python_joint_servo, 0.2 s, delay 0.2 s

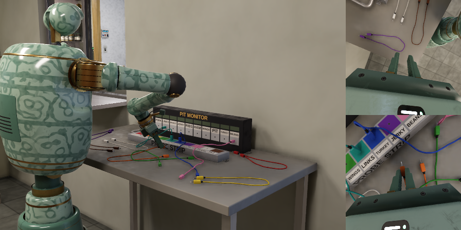R joints 91 29 -114 112 78 -100 153, 478 -160 863, 43 -25 -87, -47 -88 2, 11. L joints 120 89 -98 120 145 -109 -8, 367 366 1083, 6 -29 -96, -98 -22 0, 23. Torso joints 328. Base. Camera -720 -1398 1311, 71 68 -18, 70 -72 0
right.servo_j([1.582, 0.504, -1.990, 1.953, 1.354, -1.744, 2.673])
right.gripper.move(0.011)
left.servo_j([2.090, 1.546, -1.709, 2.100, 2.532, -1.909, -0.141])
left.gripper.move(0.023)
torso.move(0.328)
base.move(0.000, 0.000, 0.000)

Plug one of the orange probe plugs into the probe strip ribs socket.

right.servo_j([1.649, 0.485, -1.971, 1.989, 1.390, -1.751, 2.405])
right.gripper.move(0.000)
left.servo_j([2.090, 1.546, -1.709, 2.101, 2.532, -1.908, -0.141])
